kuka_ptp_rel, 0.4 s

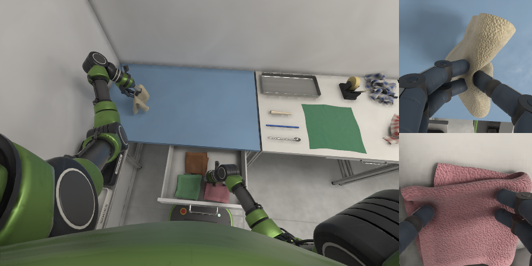R joints -29 -15 86 31 -59 105, 301 -70 695, 0 -18 -98, 0 -98 18, 66, tips 0 -43 145, 12 41 146, -12 39 146. L joints 26 36 65 42 -107 71, 654 411 970, 17 0 -98, 1 -100 0, 1, tips 0 15 144, 12 -4 146, -12 -3 145. Torso joints 707. Base. Head 6 63. Camera 96 8 1692, 45 5 -89, 10 -99 0

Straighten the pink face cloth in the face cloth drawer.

R: PTP_REL {A1 0.67, A2 -0.41, A3 0.72, A4 0.01, A5 -0.58, A6 -0.45}
R: GRIP(31.4)
R: SET_thumb({thumb_x 0.0, thumb_y 26.1, thumb_z -3.6})
R: SET_index({index_x 0.0, index_y -15.3, index_z -2.2})
R: SET_middle({middle_x 0.0, middle_y -15.7, middle_z -1.8})
L: PTP_REL {A1 0.00, A2 -0.02, A3 0.05, A4 0.00, A5 -0.01, A6 0.01}
L: GRIP(0.0)
